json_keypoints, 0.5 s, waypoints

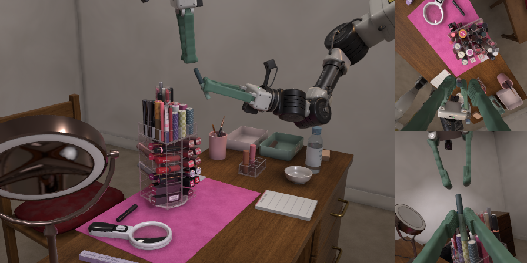R 610 149 329, 71 65 27, 67 -74 0, 10. L 647 181 405, -8 -8 -99, 68 -74 1, 26. Camera 104 1110 580, 46 -83 -33, -87 -49 1
{"right": {"points": [524.1, 71.1, 296.7, 599.5, 159.9, 329.0, 619.8, 137.6, 329.0]}, "left": {"points": [656.8, 191.5, 524.0, 662.1, 164.5, 405.0, 631.2, 198.2, 404.8]}}

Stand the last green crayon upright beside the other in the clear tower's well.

{"right": {"points": [526.8, 75.8, 299.9, 605.3, 160.0, 335.1, 619.0, 144.9, 335.0]}, "left": {"points": [655.4, 191.2, 523.9, 660.4, 163.5, 405.1, 629.5, 197.1, 404.7]}}
